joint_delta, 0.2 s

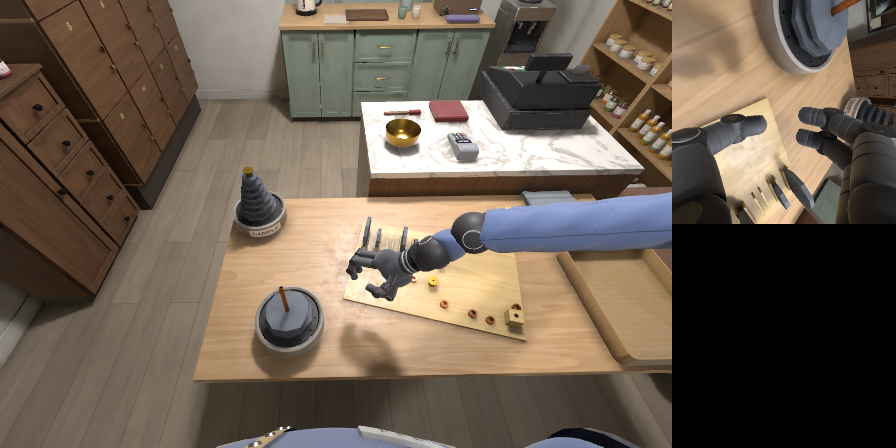R joints 74 52 -113 122 -24 -16 84, 579 -76 937, 17 59 -79, 49 64 58, 35, tips 0 -32 158, 15 26 160, -15 26 160. Torso joints 916. Base. Head 0 50. Camera 133 -8 1727, 64 0 -77, 0 -100 0

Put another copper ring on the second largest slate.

R550481471474417507411498t500500502i500500500m500500500 B500500500
